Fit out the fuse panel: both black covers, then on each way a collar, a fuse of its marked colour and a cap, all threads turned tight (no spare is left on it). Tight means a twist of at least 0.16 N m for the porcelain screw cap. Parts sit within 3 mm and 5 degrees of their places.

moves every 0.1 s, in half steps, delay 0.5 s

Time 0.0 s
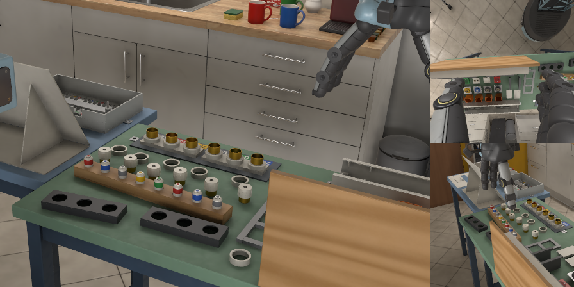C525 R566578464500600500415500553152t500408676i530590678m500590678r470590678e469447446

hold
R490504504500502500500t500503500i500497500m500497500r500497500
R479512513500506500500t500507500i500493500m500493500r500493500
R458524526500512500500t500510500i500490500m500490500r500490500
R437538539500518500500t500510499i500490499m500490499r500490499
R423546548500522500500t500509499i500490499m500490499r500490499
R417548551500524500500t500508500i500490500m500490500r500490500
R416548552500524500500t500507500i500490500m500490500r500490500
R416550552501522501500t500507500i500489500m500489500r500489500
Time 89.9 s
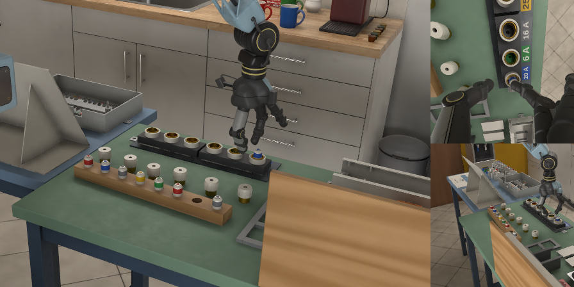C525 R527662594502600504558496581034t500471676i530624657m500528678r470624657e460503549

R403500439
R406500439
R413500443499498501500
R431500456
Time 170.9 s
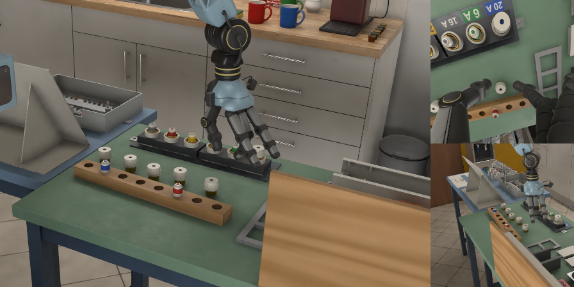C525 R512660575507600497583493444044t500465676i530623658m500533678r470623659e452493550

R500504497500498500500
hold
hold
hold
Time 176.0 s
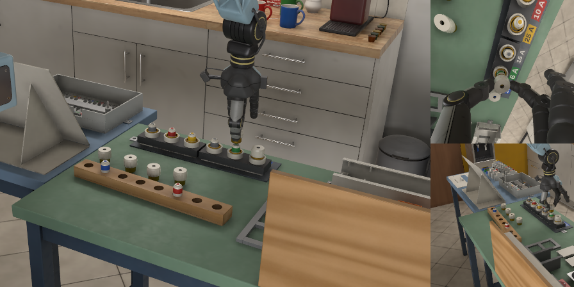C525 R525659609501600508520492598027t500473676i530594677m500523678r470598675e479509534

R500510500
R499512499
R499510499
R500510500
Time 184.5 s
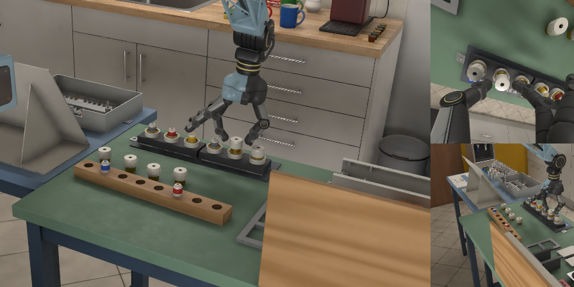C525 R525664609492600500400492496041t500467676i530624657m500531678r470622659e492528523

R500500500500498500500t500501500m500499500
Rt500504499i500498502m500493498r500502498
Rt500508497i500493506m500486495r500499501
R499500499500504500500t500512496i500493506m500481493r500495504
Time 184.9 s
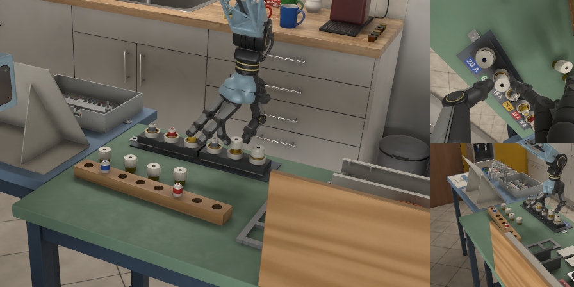C525 R525665609493600496415492449032t500471676i530624657m500526678r470621660e493532523

R499500499500524500500t500511496i500492506r500493506
R500500497500552500500t500512496i500492506r500492506
R500500497500576500500i500492506r500493505e485468516
R500500497500588500500i500492505r500495503
R499500496500594500500i500492505
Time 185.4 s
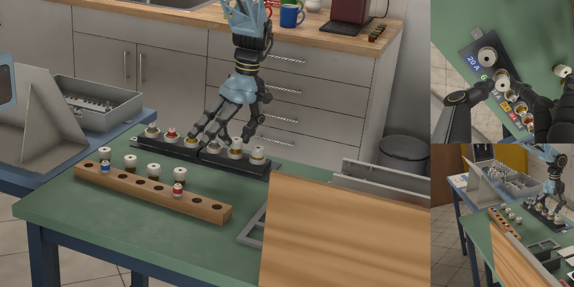C525 R525665609493600496415492449028t500473676i530619661m500524678r470619662e493532523

R499500496500596500500i500492505r500501499
R497500497500596500500i500492505
R496500496500594500500i500492504
R496500496500594500500
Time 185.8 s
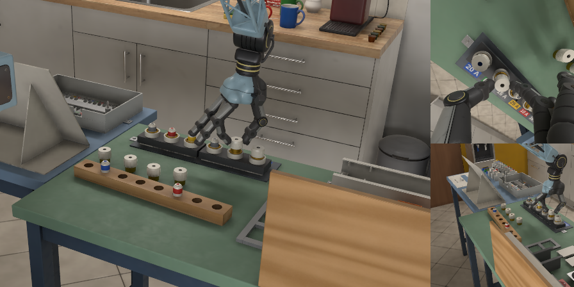C525 R525665609492600499401492486027t500473676i530612667m500524678r470608670e491527525

R496500496500596500500
R494500497499596501500i500496501
R493500499499594501500
R493500499500594500500
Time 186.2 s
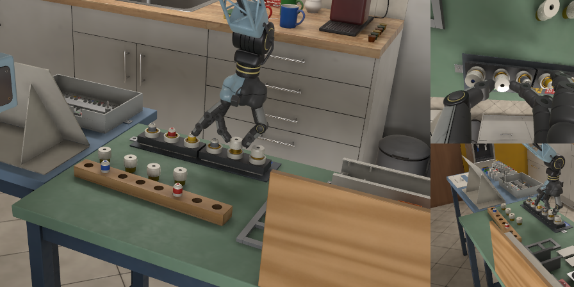C525 R525665609494600505420492559027t500473676i530600674m500524677r470603673e488521527

R493500499500596500500
R494500500500596500500
R493500502500598500500
R493500502500600500500
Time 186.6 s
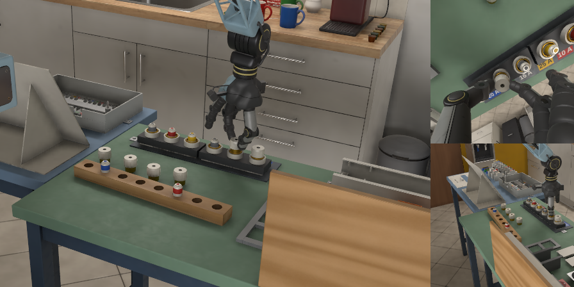C525 R525665609498600507468492595027t500474676i530595676m500524678r470603673e482515533

R494500503500600500500
R494500503500598500500
R496500504500598500500
R496500504500598500500
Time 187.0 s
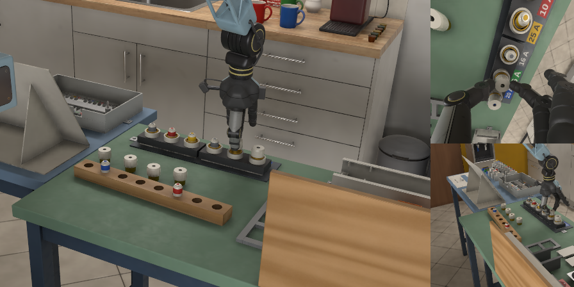C525 R524665609503600508536492593027t500474675i530594676m500524678r470603673e473511542

R496500504500598500500
R497500506500596500500
R497500506500596500500
R499500504500594500500
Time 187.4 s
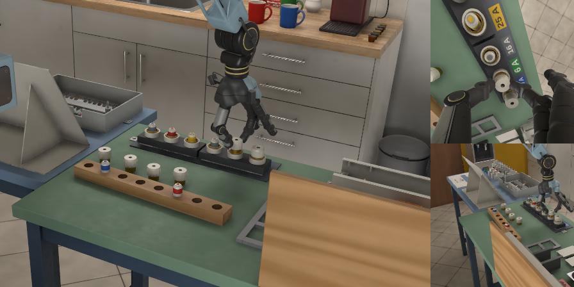C525 R524665609508600503592492537027t500474675i530594676m500524678r470603673e462512551

R499500504500594500500
R500500506500594500500
R500500503500594500500
R500498503501594501500
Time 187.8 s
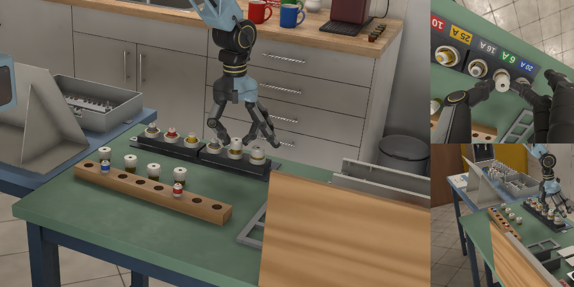C525 R524666609508600498597492477027t500474675i530594676m500524678r470603673e452516559

R501500501501594501500
R501500501500596500500e476536516
R503500500500600500500e458554526
R500500500500598500500t500507498m500488497r500503498e455558526
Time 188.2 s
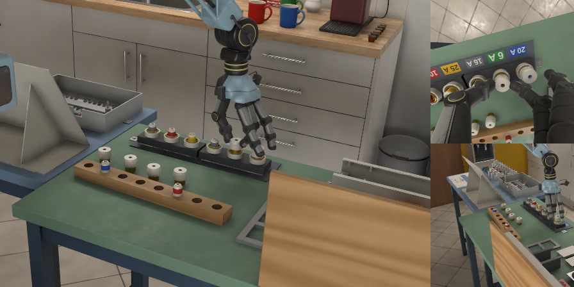C525 R524666609505600493560492420027t500474675i530594676m500525678r470603673e447523563

R500500500501586499500t500502499m500497499r500501499e472542517
R501500499501566499500t500499500m500501500r500501500
R501500499501534501500
R500500500500510500500t500499500m500501500
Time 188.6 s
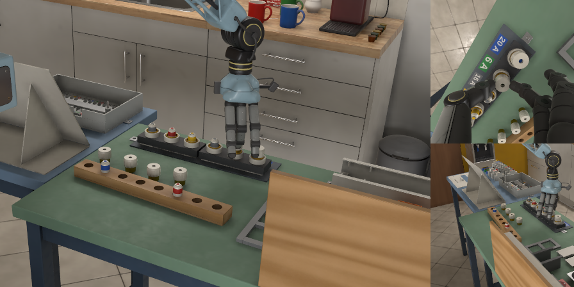C525 R524666609500600492494492401027t500474675i530594676m500524678r470603674e442531567

Rt500499500m500501500
Rt500495500i500506498m500504500r500504497
Rm500504500r500503498
Ri500510495m500503500r500507495
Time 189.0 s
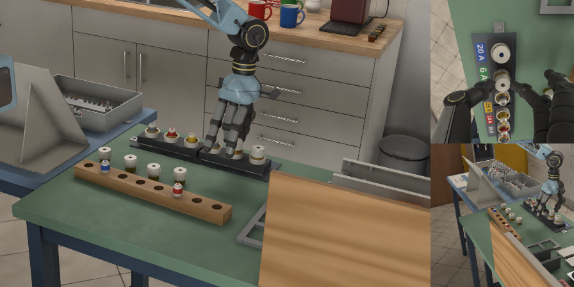C525 R524666609496600494441492420030t500473676i530594676m500526678r470602674e439537569

R500498497500492500500i500516490r500513491
R499496499500466500500t500499500i500516490r500514490
R499496499500440500500i500517488r500513490
R499496499499422501500i500511492r500508493e524464487
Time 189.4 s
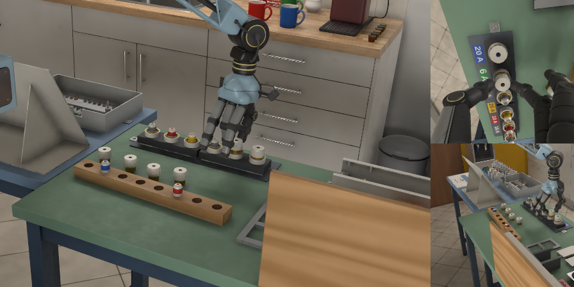C525 R524666609496600493440492420034t500471676i530597675m500528678r470604672e438537569

R499494499500410500500i500508494e538444478
R500492500500406500500r500503497
R497496500500406500500i500502498r500505496
R496498501500406500500
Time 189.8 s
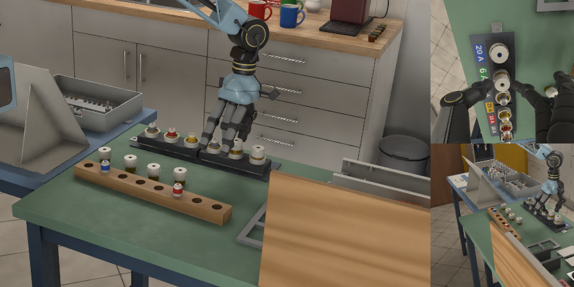C525 R524665609497600493454492411039t500468676i530614665m500530678r470618663e438535569

R499500499499406499500r500504497
R500498497499406499500i500503497r500501499
R499498499500406500500
R499500499500406500500
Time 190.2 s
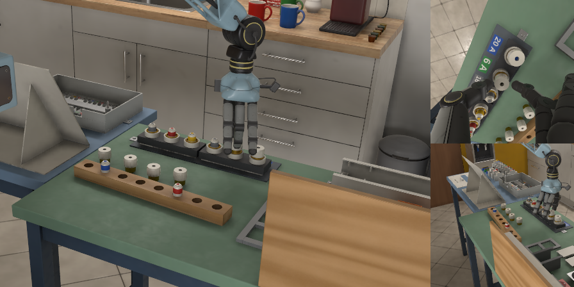C525 R524665609501600492518492402039t500468676i530624657m500530678r470621661e444526565

R501500496500408500500
R500500497500406500500r500502498
R500498497500406500500
R500500497500404500500
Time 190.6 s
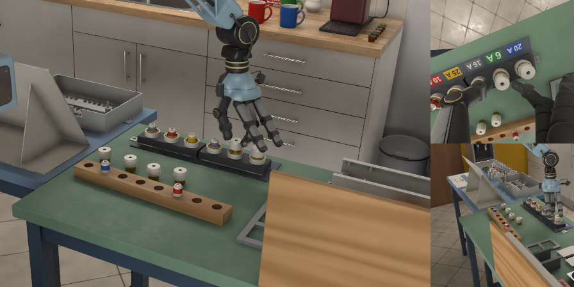C525 R524664609506600494576492436039t500468676i530622660m500530678r470624657e447519563

R500500497500404500500r500503497
R501500499500402500500
R501500499499402501500
R501498499499402501500
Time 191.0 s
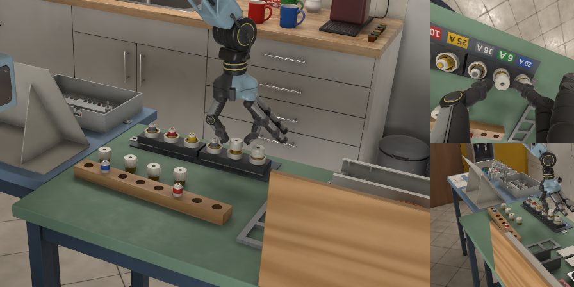C525 R524664609508600500599492508039t500468676i530622659m500530678r470623659e454513557

R501500499500402500500
R501500499501402501500
R503500500500402503500
R504500499499402501500
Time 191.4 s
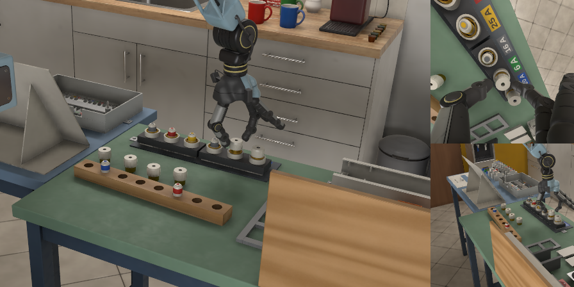C525 R524664609506600505569492572039t500468676i530622659m500530678r470622659e465510548

R503500500500404500500
R500500500501406501500
R501500501501406501500
R501502501500406500500
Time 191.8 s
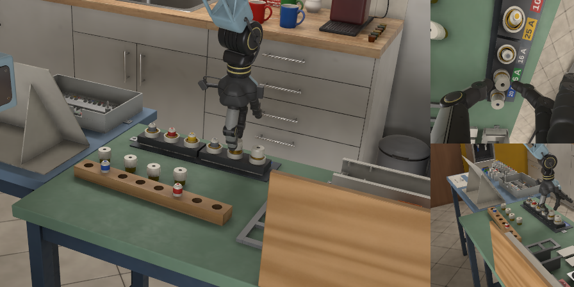C525 R524664609501600508505492600039t500468676i530622659m500530678r470622659e476512539

R500502503500406500500
R500502503500406500500
R501504501500406500500
R501504501500406500500
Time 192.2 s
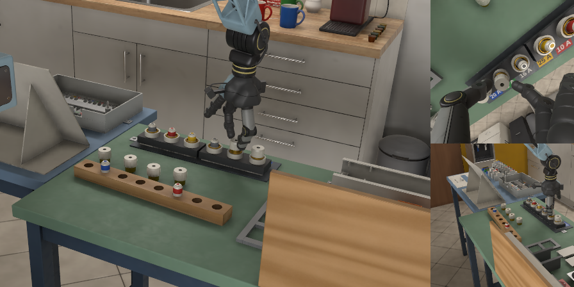C525 R524664609496600507446492584039t500468676i530622659m500530678r470622659e484517531

R499506501500406500500
R497506503500412500500t500503500i500503497m500497500r500502498
R499506501500422500500t500506500m500495500
R499504501500442500500t500504500
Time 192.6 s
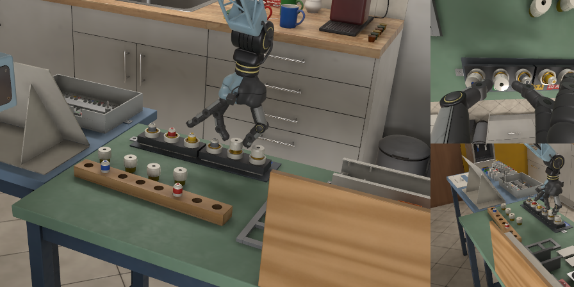C525 R525665609493600502405492530039t500468676i530622659m500530678r470622659e488523528

R501500501500472500500t500504500i500503497m500495500
R500500500500492500500t500499500m500495500
Rt500503499i500503498m500494498
Rt500508498i500499500m500488496r500499501
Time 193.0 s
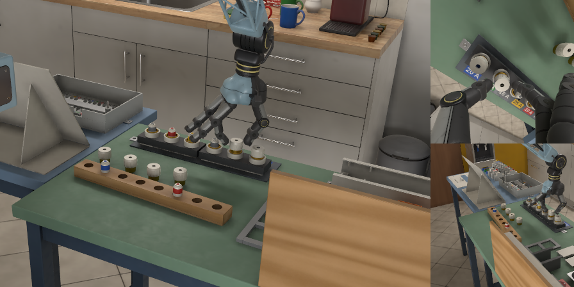C525 R525666609493600497409492459035t500470676i530622660m500528678r470622660e490529527

R500500500500514500500t500512496i500495504m500483493r500495504
R500500500500540500500i500492506m500484494r500492506
R499500499500564500500t500512496i500492506m500483494r500491507
R500500497500582500500i500492506r500492506
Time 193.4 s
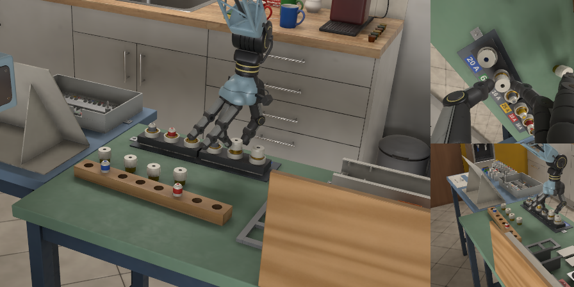C525 R525666609493600496415492447031t500471676i530621660m500526679r470621660e490530527

R500500497500592500500i500492505r500492505
R500500497500594500500i500492505r500496502
R497500497500594500500t500511497i500492505r500498501
R497500497500594500500i500492505r500495503
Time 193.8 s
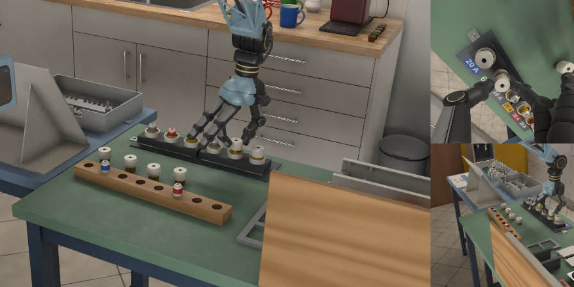C525 R525666609493600497407492464028t500473675i530616664m500524677r470615665e489528527

R497500497500596500500i500492504r500493504
R497500497500596500500
R497500497500596500500
R497500497500598500500i500496501r500497501
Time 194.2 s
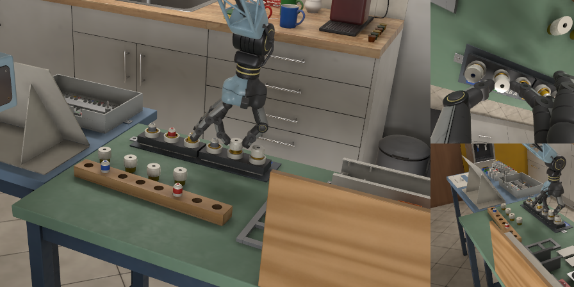C525 R525666609493600503407492537028t500473675i530605671m500524677r470607670e487523529

R496500499500598500500
R496500499500598500500i500498501r500497501
R496500499500598500500r500496501
R496500499500598500500
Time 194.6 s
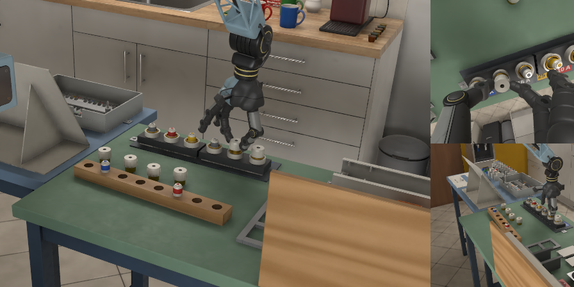C525 R525666609497600507453492588028t500473675i530597675m500524677r470601674e482517534

R494498500500598500500
R496498501500598500500
R496500501500598500500
R496500501500596500500
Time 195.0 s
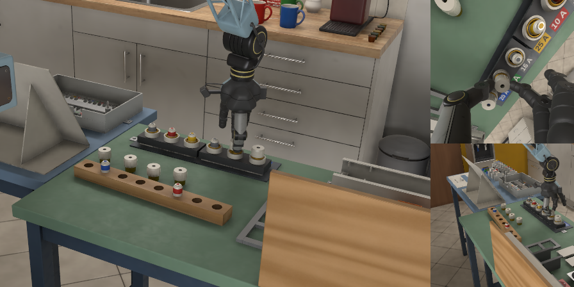C525 R525667609501600508514492599027t500473675i530595676m500524678r470597675e474513541

R497498503500596500500
R497498503499594501500
R497498503499594501500
R497500503500594500500
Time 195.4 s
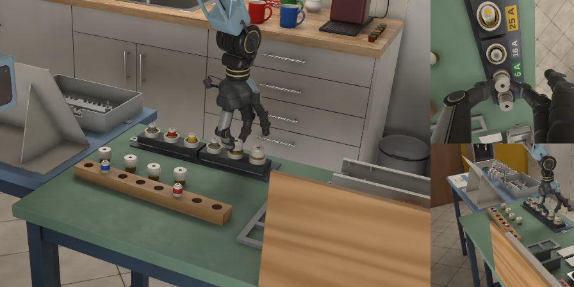C525 R524667609506600506576492565027t500474675i530595676m500525678r470594676e463512550

R497498503500594500500
R499498501500594500500
R500500503500594500500
R500498503500594500500
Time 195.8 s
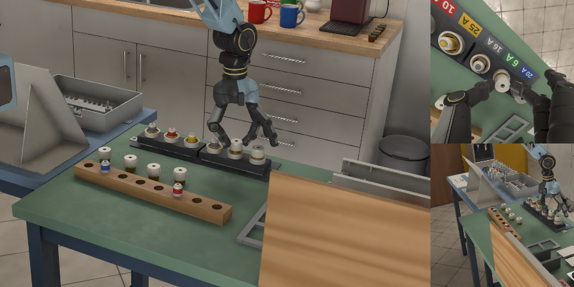C525 R524667609507600499599493492027t500474675i530595676m500525678r470594676e453516558

R500500503500594500500
R500500500500594500500e480532514
R500498500500594500500
R500500500500594500500e486534512
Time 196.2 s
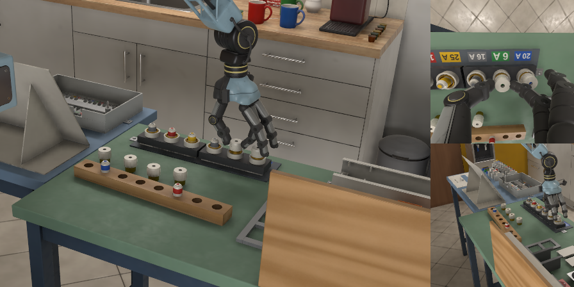C525 R524667609506600495577492437027t500474675i530595676m500525678r470594676e447522563

R501500499500594500500e472546517
R500498500501588501500t500505499m500492498e473544516
R500500500501576501500t500501500m500501500
R500500500500552500500t500499500
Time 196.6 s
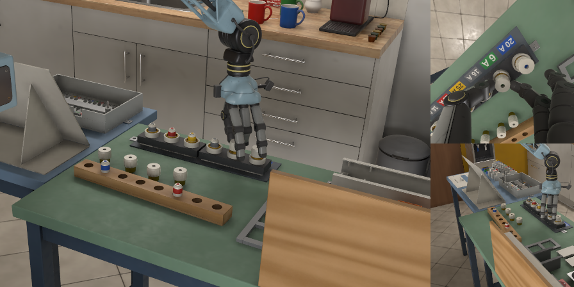C525 R524667609501600492510492401027t500474676i530595676m500525678r470594676e443529566

R500500497500524500500m500501500
R499500499t500499500m500501500
Rt500498500i500502499m500502500r500502499
Rt500496500m500504500
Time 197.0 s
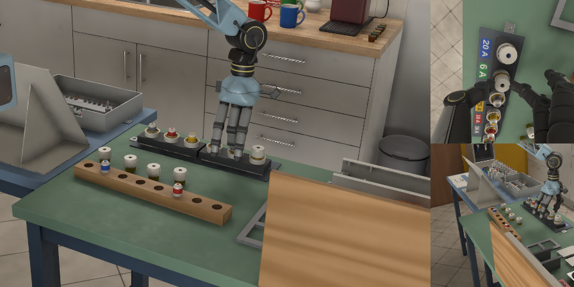C525 R524667609496600493449492414029t500473676i530595676m500525678r470594676e439537569

Rt500495499
Rt500497500i500506497r500506497
R501498499500494500500i500515491r500517491
R501496499500468500500i500517490r500518490
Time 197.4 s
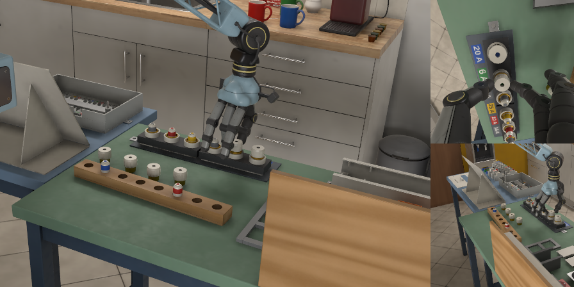C525 R524667609495600494440492420032t500472676i530595676m500526678r470594676e439537569

R501494499500442500500i500516490r500515490
R500490497499422499500i500512492r500513491e521460490
R501488499499412499500i500510492r500510493e525446483
R500488500500406500500i500508494r500507494
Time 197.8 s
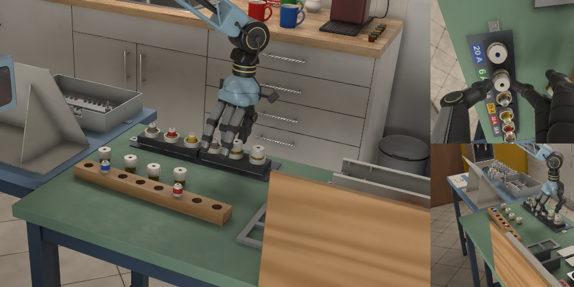C525 R524667609495600494442492419039t500467676i530601673m500530678r470602672e439537569

R497496500500406500500
R496498501500406500500r500502498
R497498500500408500500
R500500497500408500500
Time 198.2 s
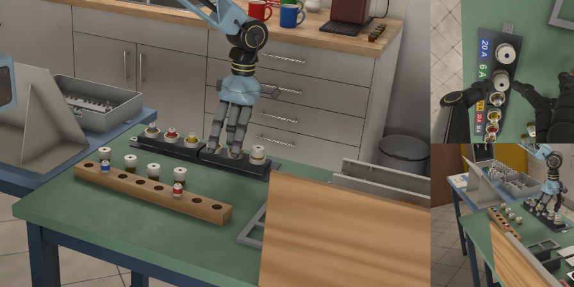C525 R525665609499600492482492402040t500467676i530618662m500530678r470620661e442530567

R500500497500408500500
R499500499500406500500
R499498499501406499500
R500498497501408499500
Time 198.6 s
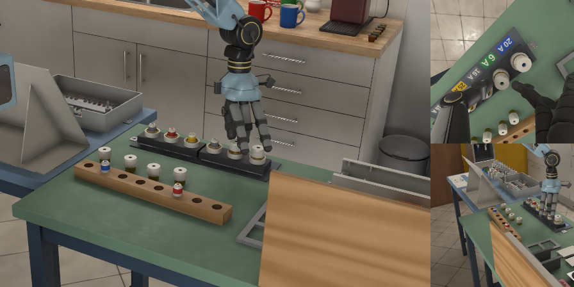C525 R524665609504600493549492413040t500467676i530625657m500530678r470624657e445523565

R500498497500408500500
R501500499499406501500
R503500497500404500500
R503500497500404500500
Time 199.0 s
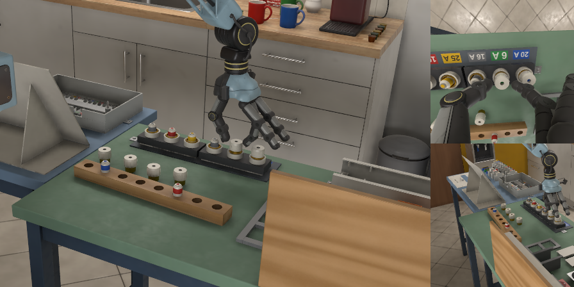C525 R524665609507600497593492463040t500467676i530624657m500530678r470625657e450516561

R500500497500404500500
R500500497500404500500
R501500499500402500500
R504500499500402500500
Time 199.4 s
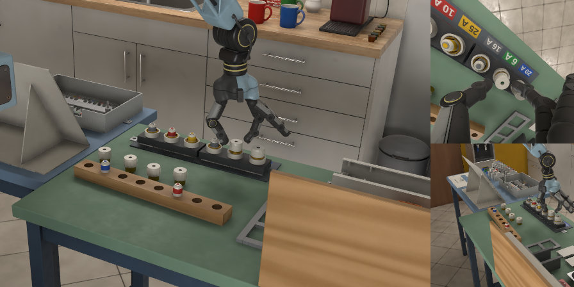C525 R524665609508600502595492531040t500467676i530624657m500530678r470625657e459512553

R503500500499404501500
R503500500499404501500
R501500499501404501500
R501500499501404501500
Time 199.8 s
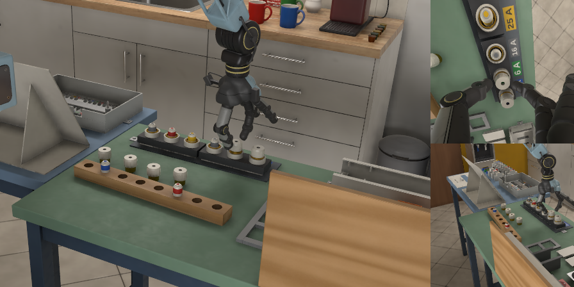C525 R524664608505600507552492585040t500467676i530624657m500530678r470625657e469510545

R503500500500402500500
R500502503500402500500
R500506503499404499500
R501504501499404499500
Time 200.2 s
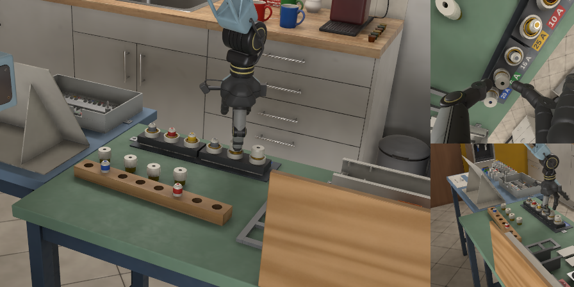C525 R525664608499600507483493598040t500467676i530624657m500530678r470625657e479513536

R499508501497400497500
R500510503499400496500t500501500m500499500
R499512501500410497500t500505500m500495500
R499508501501426496500
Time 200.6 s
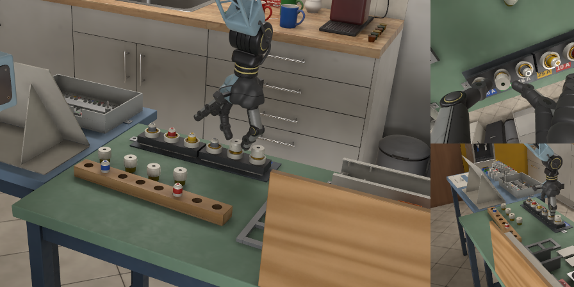C525 R525665609495600505423493563040t500467676i530624657m500530678r470625657e485519530

R499504501500456497500t500505500m500495500
Rt500505500m500500499
R500502500500498500500t500505500m500501500
Rt500503499m500494498r500499501
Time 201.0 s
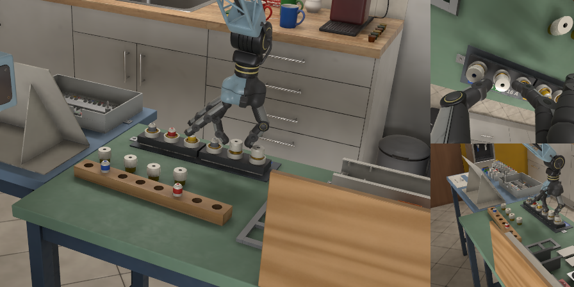C525 R525667609495600499401495489037t500469676i530624657m500529678r470625657e488525528

R499500499t500506497i500496503m500485496r500493506
R499500499500504500500t500510496i500492506m500478493
R499500499500526500500t500515495i500493506m500475491r500492506
R499500499500554500500t500516495i500492506m500475491r500492506
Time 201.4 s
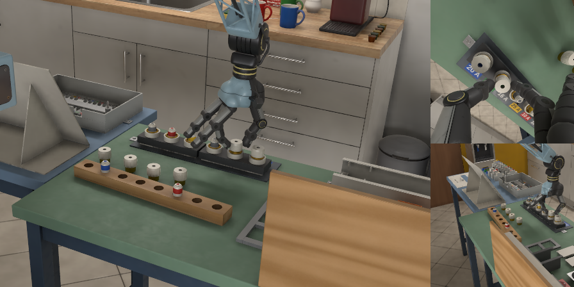C525 R525667609497600498405496469031t500473676i530624657m500527678r470625657e488526528

R499500499500576500500i500492506r500492506
R499500499500590500500t500516494i500492506r500492505
R499498499500596500500i500492505r500492505
R499500499500598500500i500492505r500492505
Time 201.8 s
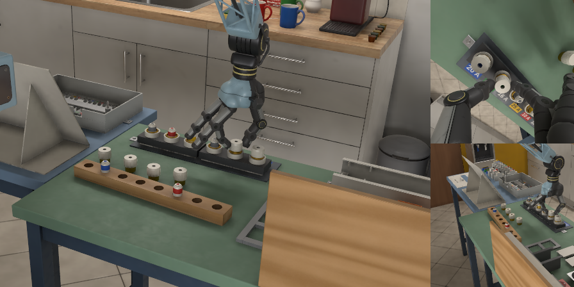C525 R525667609497600499403497476027t500474675i530618662m500524678r470618662e488526528

R499500499500598500500r500492505
R499498499500596500500i500494503r500492505
R499498499500596500500
R497498500500598500500i500495502r500496502
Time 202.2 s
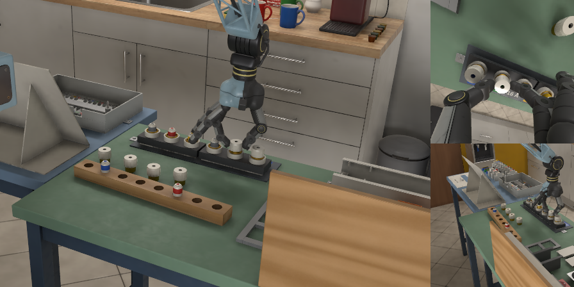C525 R525667609497600501404497529027t500474675i530610668m500524678r470609669e485522532

R497498500500600500500i500495502
R497498500500602500500i500495502
R497498500500602500500
R499498501500600500500r500498500
